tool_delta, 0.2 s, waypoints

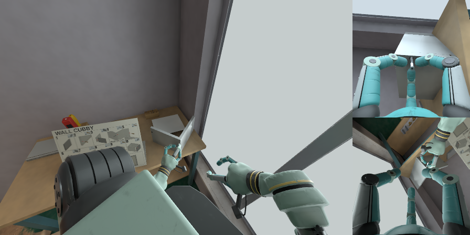R 162 466 205, -35 78 51, -54 -62 58, 50, tips 0 -33 147, 28 17 146, -28 17 146. L 8 597 419, 42 -3 91, 51 83 -21, 19, tips 0 18 132, 15 -9 132, -15 -8 133. Base. Head 46 41. Camera 1506, 0 66 75, 100 0 0

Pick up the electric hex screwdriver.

R500500500i500500500m500500500 L500500480500500500501t500499499i500500500m500500500 B500500500
